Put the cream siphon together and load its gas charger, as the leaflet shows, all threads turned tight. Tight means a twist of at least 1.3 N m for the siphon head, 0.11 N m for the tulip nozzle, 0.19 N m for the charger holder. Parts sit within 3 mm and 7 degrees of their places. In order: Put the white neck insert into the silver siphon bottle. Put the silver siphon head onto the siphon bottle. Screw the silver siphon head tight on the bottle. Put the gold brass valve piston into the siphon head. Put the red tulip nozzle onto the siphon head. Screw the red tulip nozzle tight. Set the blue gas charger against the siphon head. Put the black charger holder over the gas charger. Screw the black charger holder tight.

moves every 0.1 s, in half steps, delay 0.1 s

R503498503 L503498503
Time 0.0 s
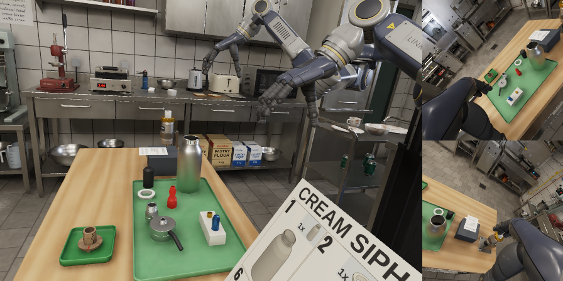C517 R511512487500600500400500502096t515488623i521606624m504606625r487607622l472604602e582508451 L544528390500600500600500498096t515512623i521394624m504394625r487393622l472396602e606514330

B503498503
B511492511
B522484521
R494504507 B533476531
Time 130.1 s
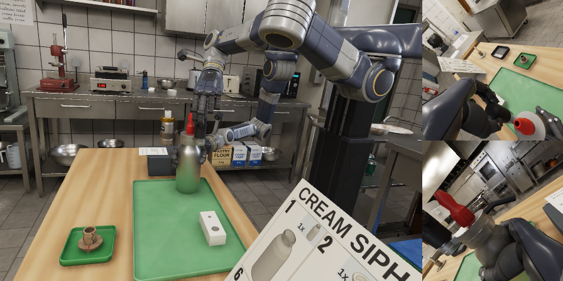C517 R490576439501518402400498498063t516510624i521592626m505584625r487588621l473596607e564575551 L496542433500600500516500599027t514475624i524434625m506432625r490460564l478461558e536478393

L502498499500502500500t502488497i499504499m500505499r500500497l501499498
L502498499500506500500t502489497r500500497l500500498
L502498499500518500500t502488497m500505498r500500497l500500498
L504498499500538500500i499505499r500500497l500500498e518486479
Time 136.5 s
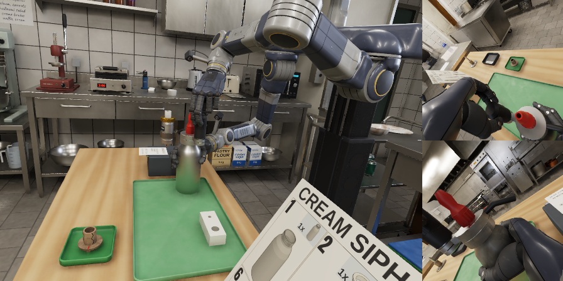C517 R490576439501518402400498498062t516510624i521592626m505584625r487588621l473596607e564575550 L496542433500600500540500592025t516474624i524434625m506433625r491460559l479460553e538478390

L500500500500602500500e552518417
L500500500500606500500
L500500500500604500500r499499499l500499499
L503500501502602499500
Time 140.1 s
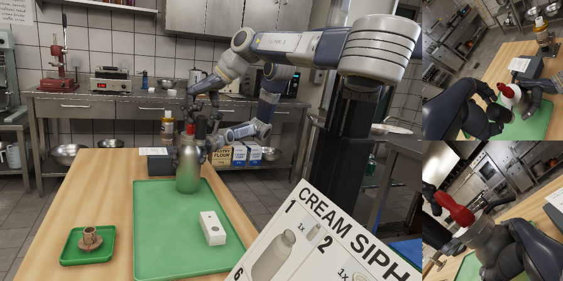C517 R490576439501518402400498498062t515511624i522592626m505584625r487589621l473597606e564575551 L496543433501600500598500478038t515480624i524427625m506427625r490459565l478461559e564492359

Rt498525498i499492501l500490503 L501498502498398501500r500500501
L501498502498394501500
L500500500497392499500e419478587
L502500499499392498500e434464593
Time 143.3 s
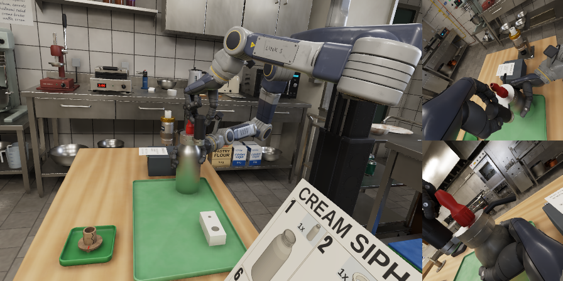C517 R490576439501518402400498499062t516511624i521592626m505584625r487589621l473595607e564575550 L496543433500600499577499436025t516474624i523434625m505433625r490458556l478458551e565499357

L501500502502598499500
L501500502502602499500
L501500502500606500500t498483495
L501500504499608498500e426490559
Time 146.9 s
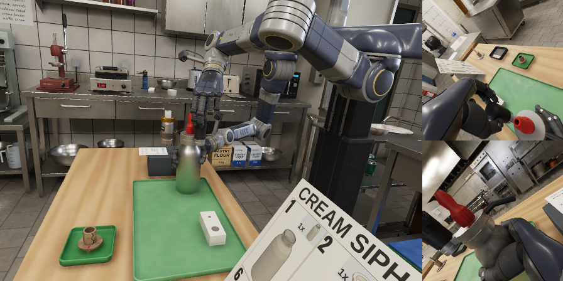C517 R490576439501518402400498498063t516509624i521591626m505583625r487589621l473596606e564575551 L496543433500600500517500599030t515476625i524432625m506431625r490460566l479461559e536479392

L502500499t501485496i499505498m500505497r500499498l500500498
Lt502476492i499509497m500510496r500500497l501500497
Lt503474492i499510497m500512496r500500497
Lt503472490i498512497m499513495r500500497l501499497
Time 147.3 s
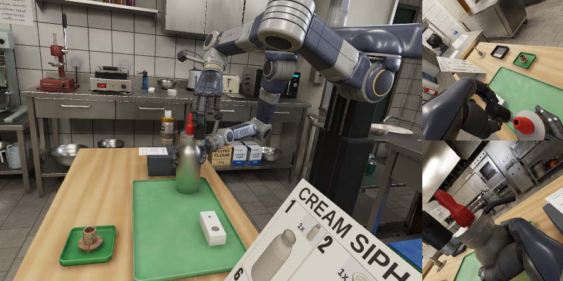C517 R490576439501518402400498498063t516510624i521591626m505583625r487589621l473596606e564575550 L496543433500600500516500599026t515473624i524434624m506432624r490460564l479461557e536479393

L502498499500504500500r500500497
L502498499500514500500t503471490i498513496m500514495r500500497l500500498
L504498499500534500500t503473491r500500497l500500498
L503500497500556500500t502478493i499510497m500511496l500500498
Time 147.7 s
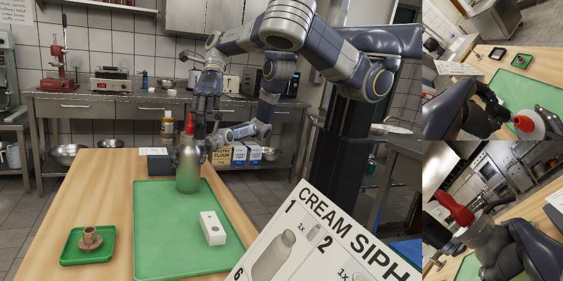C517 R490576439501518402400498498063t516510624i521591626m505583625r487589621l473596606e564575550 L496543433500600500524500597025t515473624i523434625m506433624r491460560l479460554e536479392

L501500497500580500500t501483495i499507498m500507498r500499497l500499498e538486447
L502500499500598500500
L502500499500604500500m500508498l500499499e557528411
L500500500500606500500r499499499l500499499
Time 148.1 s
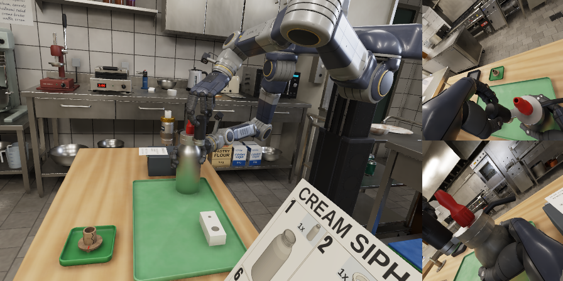C517 R490576439501518402400498499063t516510624i521591626m505583625r487589621l473596606e564575550 L496543433501600500577500564026t516474624i523434625m506433625r491459557l479459552e544477381

L500500500503604501500t500481495i499508498m500509497e575540415
L501500502503602501500t500480494r499499499
Rt496527497i500493501l501489504 L501500502501596502500r500498499e565548440
L501500502501590502500t499480494
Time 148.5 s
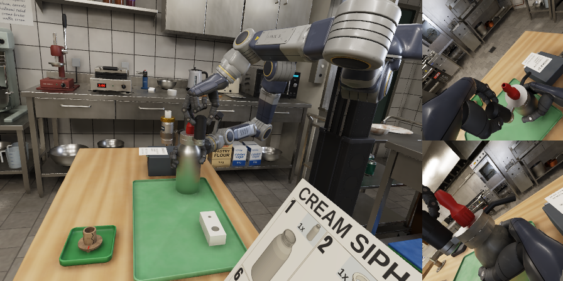C517 R490576439501518402400498499063t516510624i521592626m505583625r487589621l473596607e564575550 L496543433501600499600499493025t516474624i524434625m506433625r490458556l478458551e559486363

L501500502503584501500
L499500503502582499500
L498500501502584499500e498556494
Re495498504 L501500502502586499500e483544506
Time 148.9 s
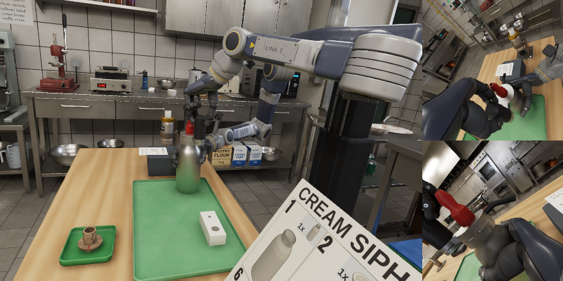C517 R490576439501518402400498499062t516510624i521592626m505583625r487589621l473595607e564575550 L496543433501600499576499435025t516474624i524434625m506433625r490457556l478458551e565498357

L501500502503588501500
L501498504500592500500e448542532
L499500503500600500500e432522547
L501500504502606499500
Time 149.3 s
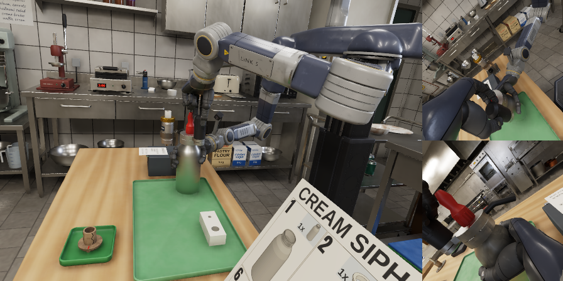C517 R490576439501518402400498499063t516510624i521592626m505584625r487589621l473595607e564575550 L496543433500600499518499402025t516474624i524434625m506433625r490457556l478458551e559507360

L501500504502608499500e419502570
L501500504499598498500
L501500504499578498500
Re494500502 L503500503500554500500t499490498i499504499m500505499e465484543
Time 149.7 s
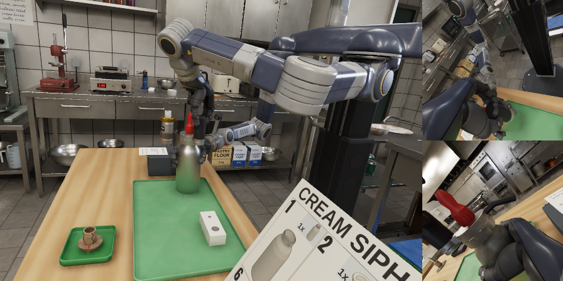C517 R490576439501518402400498499063t516510624i521592626m505583625r487589621l473595607e564574551 L496543433500600500447500415025t516474624i524434625m506433625r490457556l478458551e544508373

L503500501500530500500t501500500i500500501m500501500
Lt500501500i500498500m500499500e491484510
L503500501499498498500t499502500i500497500m500497500
L503500501500480500500t499503500i500496500m500496500e510488488
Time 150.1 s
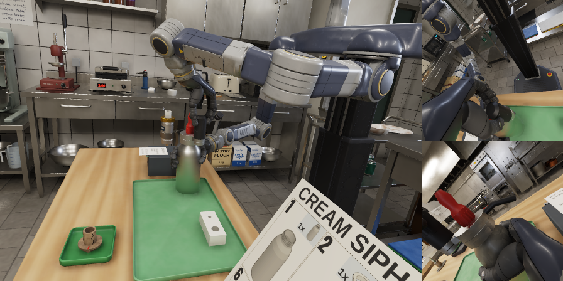C517 R490576439501518402400498499063t516510624i521592626m505583625r487589621l473595607e563574551 L496543433500600500432500427029t517476624i524432625m506432625r490457556l478458551e539505379

L501500502500458500500i500497500m500496500
L502498499500436500500t500502500r500501501l500500501
L502498499500418500500t499501500i500499500r500503503l500500503
L502500499500408500500t499501500i500498500r500503504l500501503
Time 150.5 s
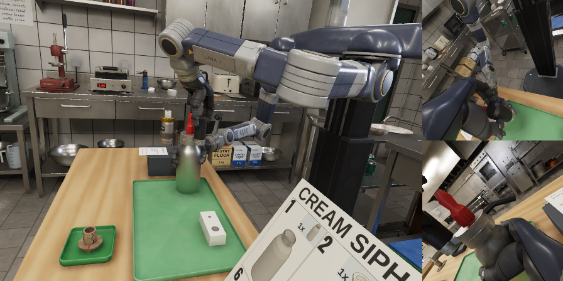C517 R490576439501518402400498498063t516510624i521592626m505583625r487589621l473595607e563575551 L496543433500600500464500407036t516479624i524429625m506427625r490458557l478458552e545505372

L503500501501404502500r500501506l501502505e568498443
Rm501498499l501491503 L501498502501404502500r500500504l500501503
L501498502501404502500r500501503l500500503e561458463
L501498502501408502500m500499500r500500502l500500502
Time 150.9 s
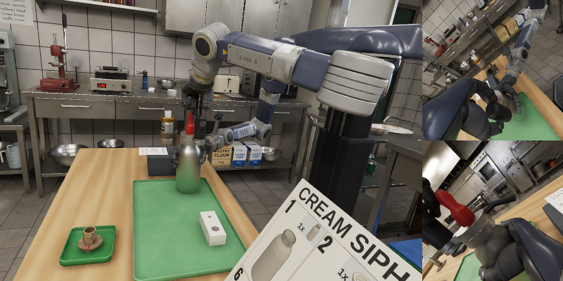C517 R490576439501518402400498499062t516510624i521592626m505583625r487589621l473596607e564575551 L496543433500600499534499406037t515479624i524427625m507428625r490460563l478460557e559504360

L501500502502416499500r500500502
L503500501502420499500e516442503
L503500501500422500500r500500502l501500501e500466506
L501500502500422500500e480498510
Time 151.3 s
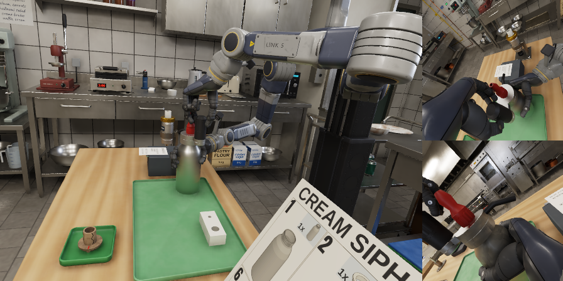C517 R490576439501518402400498498062t516510624i521592626m505583625r487589621l473596607e563575551 L496543433500600499583499445038t515479624i524427625m506427625r490460565l478460558e567491357

L500498500500418500500l500501501e459520517
L500498500500410500500
L501498502500412500500
L501498502498426501500
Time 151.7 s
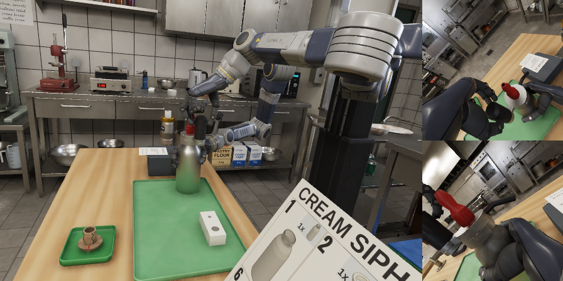C517 R490576439501518402400498498062t516510624i521592626m505583625r487589621l473596607e563575551 L496543433500600501600500505038t515479624i524427625m506427625r490460566l478461560e559491362

L500500500498446501500t500495500i500504500m500505500
L500500500498468501500
L502500499499486498500t500499500i500504500m500505500
Lt500501500i500504500m500504500
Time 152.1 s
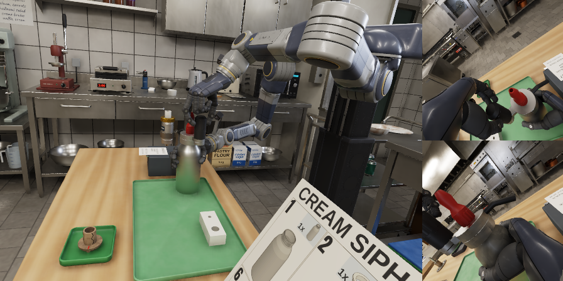C517 R490576439501518402400498498062t516510624i521592626m505583625r487589621l473596607e563575551 L496543433499600500592500538031t515477625i524430625m506431625r490460566l478461560e550487370

Lt501492498i499502499m500502499r500500499l501500499
Lt502480495i499506498m500506497r500500497l501499498
Lt503471491i499511497m499511495l501500497
Lt503471490i499513496m499513495r500500497l501500497
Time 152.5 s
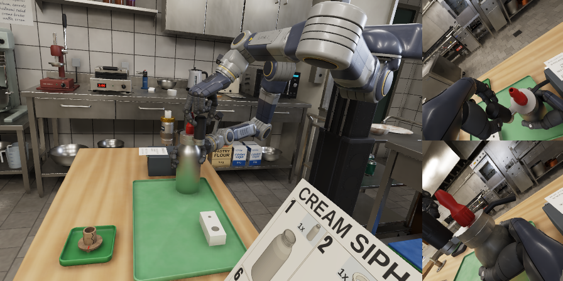C517 R490576439501518402400498499062t516510624i521592626m505583625r487589621l473596607e563575551 L496543433501600500592500539026t515474624i523433625m506433624r490460564l479461558e550487370

Lt503471490i498514496m499514495r500500497
L500498500501502502500r500500497l500500498
L500498500501506502500r500500497l500500498
L502498499500520500500r500500497l500500498
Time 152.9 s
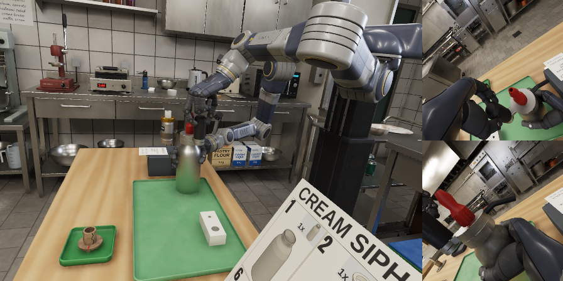C517 R490576439501518402400499499062t516510624i521592626m505583625r487589621l473596607e563575551 L496543433500600500593500538025t514474624i524434624m505434624r490460561l479461555e550487370

L502498499500542500500e534506470
L503500501500556500500r500499498l500499498
L503500501500560500500
L501498502500562500500
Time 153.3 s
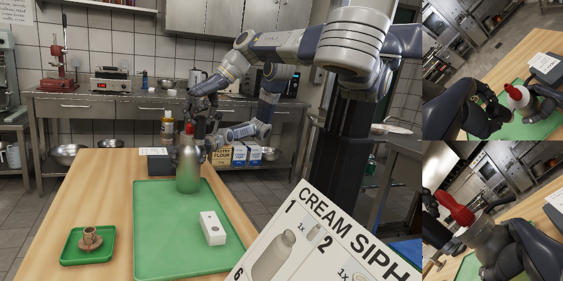C517 R490576439501518402400498499062t516510624i521592626m505583625r487589621l473596607e564575551 L496543433501600500600499506025t516474624i524434625m505435624r491460558l479460552e556489364

L501498502501562502500r499499499l500499499e539532468
L501498502501558502500
L501500502500548500500
L501500502500542500500t501471490r500498499l500499499
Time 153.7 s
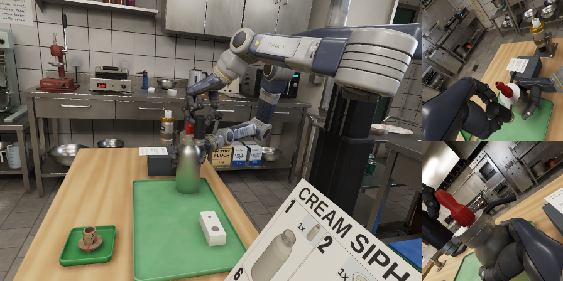C517 R490576439501518402400498499062t516510624i521592626m505583625r487589621l473596607e564575551 L496543433500600500593500463025t516474624i524434625m505435625r490459557l478459551e564496358

Rt497526497i499492501m500499500 L501498502501538502500
L503498501501536502500e507518495
L503500501500538500500
L501498502500538500500
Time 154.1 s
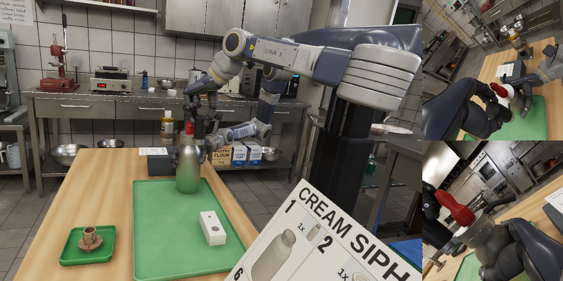C517 R490576439501518402400498499062t516511624i521592626m505584625r487589621l473596607e564575551 L496543433500600500578500438025t516474624i523434625m505435625r490457556l478458551e565501357

L501498502500538500500
L503500501500536500500t498471490i498514496
L503500503500536500500
L503498503500536500500e483512511
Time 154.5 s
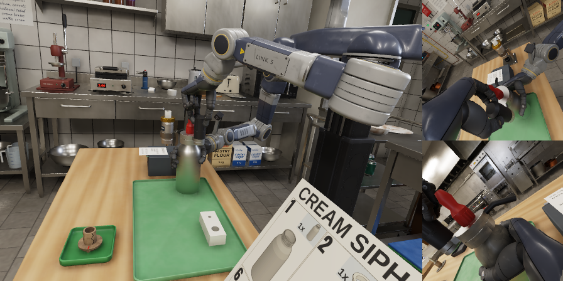C517 R490576439501518402400498499062t516511624i521592626m505584625r487589621l473596607e564575550 L496543433500600500559500419024t518473624i523433625m505435625r490457556l478458551e564507357

L503498503500536500500t495472489i499515495m501512495
L503500503500534500500
L503500501500534500500
L503498501500528500500t493472489
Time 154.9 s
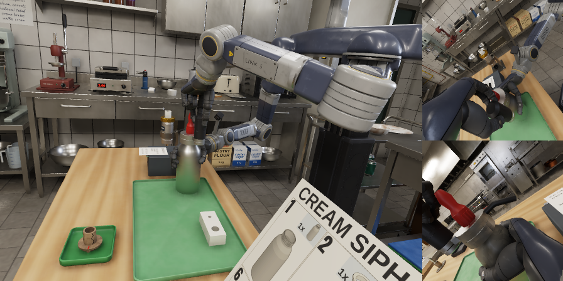C517 R490576439501518402400498499062t516510624i521592626m505584625r487589621l473596607e564575550 L496543433500600500537500407024t519473624i523433625m505435625r490457556l478458551e561510359

L503498503
Lt491472489
hold
hold
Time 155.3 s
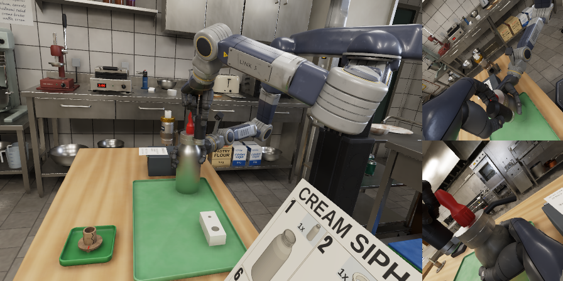C517 R490576439500518402400498499062t516510624i521592626m505584625r487589621l473596607e564575550 L496543433500600500529500404024t519473624i523433625m505435625r490457556l478458551e559511361

L503500501500500500500t495486496i500508498m501506498
L503500501500496500500t501500500i500500501m500501500
L503498503499492498500t500501500i500498500m500498500
L503498503499492498500t499502500i499497500m500497500
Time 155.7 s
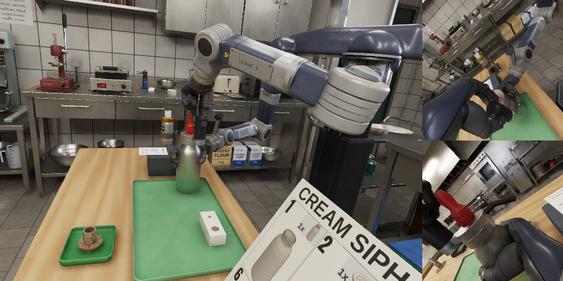C517 R490576439500518402400498499062t516510624i521592626m505584625r487589621l473596607e564575550 L496543433500600500531500405027t521475624i523432626m505435625r490457556l478458551e559511360

L503500501498496501500t499502500i500496500m500496500e505492496
Lt499506500i500494500m500493500r500501502l500501501
Lt497506500i500497500r500503503l501503503
Lt497503500i500498500m501494500r500502506l500501504
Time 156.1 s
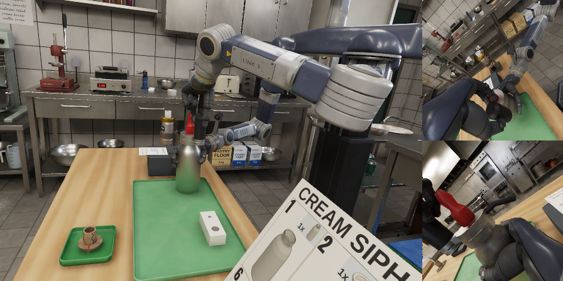C517 R490576439501518402400498499062t516511624i521592626m505584625r487589621l473596607e564575551 L496543433500600500534500406037t519480624i523426625m505429625r490458557l478459551e560510360

Rt498519499i500494501m499499500l501495502 L501494502t497500500r500501504l500501503
Rt499506500i500498500m500499500l500498501 L501474502m501495501l501501505
Rt500499500i500501500m500501500r500501500l500501500 L503450501m501496501r500500502
Rt500498500i500502500m501502500r500502500l500501499 L508438499m501497501r500500502l501500504e497468499
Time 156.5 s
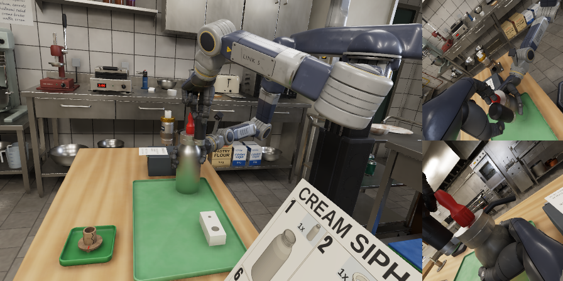C517 R490576439501518402400499498065t516509624i521593626m505584625r487589621l473597606e563575551 L496539433500600500534500406041t516481624i523426625m506424625r490460562l479461557e559509360

Rt500499500i500504500m500504500r500504500l499502499 L518436496t499504500i501495500m500497500r500500502l500500502e507466495
Rt500499500i500504500m500505500r500505500l499503499 L537440484t499512500i501487500m500489500r500500502e521468488
Rt499488500i499507499m499515500r500511500l499505497 L557448475t500514500i500486500m499488500r500500502
Rt499482498i499507499m499517500r500514500l499505497 L559458474i500491500
